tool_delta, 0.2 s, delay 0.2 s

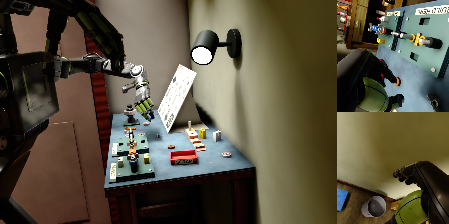R -141 43 483, -1 100 0, 100 1 -6, 96, tips 15 -12 123, 21 106 124, 4 106 125, -13 107 122, -28 104 102. L -105 356 1253, 46 87 -16, 32 1 95, 11, tips 15 -28 125, 15 -66 126, 6 -43 74, -10 -40 66, -21 -39 60. Base. Camera 459, -2 26 97, 100 8 0

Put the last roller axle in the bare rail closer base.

R500500500 L437537526466500442500t500500500i500500500m500500500r500500500l500500500 B500500500
